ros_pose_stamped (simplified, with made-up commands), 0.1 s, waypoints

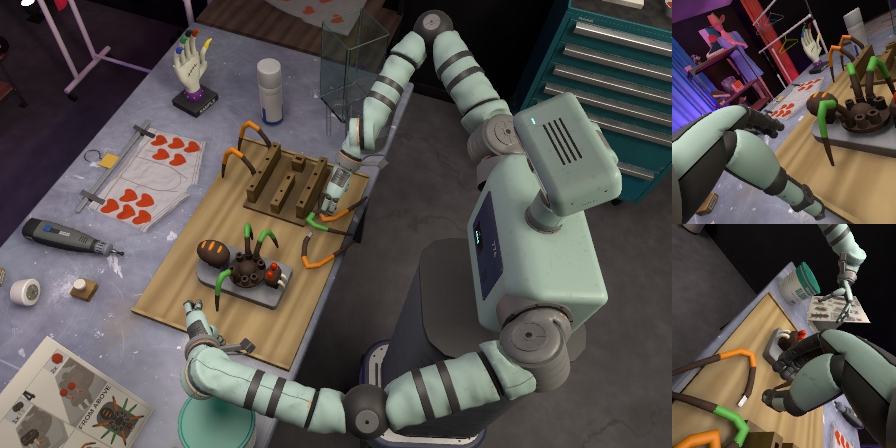R 386 -204 1113, 19 0 -98, 43 90 8, 22, tips 13 22 104, 20 56 105, 5 57 105. L 634 124 1127, -5 -40 -92, -62 73 -28, 81, tips 13 10 103, 18 -89 104, 3 -90 105. Base. Camera 401 546 2173, -2 -55 -83, -100 -3 5
right_pose: {position: {x: 0.3861, y: -0.2042, z: 1.1131}, orientation: {x: 0.223, y: 0.970, z: 0.023, w: 0.090}}
right_gripper: {position: 0.0217}
right_thumb: {thumb_x: 0.0129, thumb_y: 0.0222, thumb_z: 0.1040}
right_index: {index_x: 0.0198, index_y: 0.0563, index_z: 0.1050}
right_middle: {middle_x: 0.0054, middle_y: 0.0567, middle_z: 0.1052}
left_pose: {position: {x: 0.6340, y: 0.1245, z: 1.1269}, orientation: {x: 0.319, y: -0.926, z: 0.182, w: 0.092}}
left_gripper: {position: 0.0806}
left_thumb: {thumb_x: 0.0127, thumb_y: 0.0103, thumb_z: 0.1033}
left_index: {index_x: 0.0178, index_y: -0.0890, index_z: 0.1043}
left_middle: {middle_x: 0.0034, middle_y: -0.0895, middle_z: 0.1053}
base: {forward: 0.0000, left: 0.0000, turn_left: 0.000}

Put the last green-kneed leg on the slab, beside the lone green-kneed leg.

right_pose: {position: {x: 0.3741, y: -0.2128, z: 1.0935}, orientation: {x: 0.157, y: 0.984, z: 0.036, w: 0.072}}
right_gripper: {position: 0.0219}
right_thumb: {thumb_x: 0.0130, thumb_y: 0.0216, thumb_z: 0.1041}
right_index: {index_x: 0.0197, index_y: 0.0567, index_z: 0.1051}
right_middle: {middle_x: 0.0059, middle_y: 0.0569, middle_z: 0.1051}
left_pose: {position: {x: 0.6347, y: 0.1251, z: 1.1264}, orientation: {x: 0.322, y: -0.925, z: 0.183, w: 0.089}}
base: {forward: 0.0000, left: -0.0001, turn_left: 0.000}
